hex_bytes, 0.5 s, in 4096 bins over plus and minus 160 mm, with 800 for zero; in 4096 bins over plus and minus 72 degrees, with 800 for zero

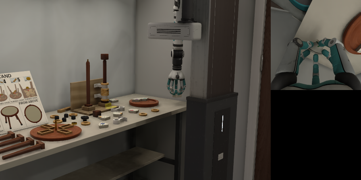R 270 430 2337, 0 100 0, -53 0 85, 35, tips 0 -24 145, 25 -9 146, 16 21 145, -15 21 146, -26 -8 146. Camera 1260, 0 17 98, 100 -1 0

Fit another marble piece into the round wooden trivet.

C79BA47E48037FF8EDDE5800800800800800800800800800800800800800800800
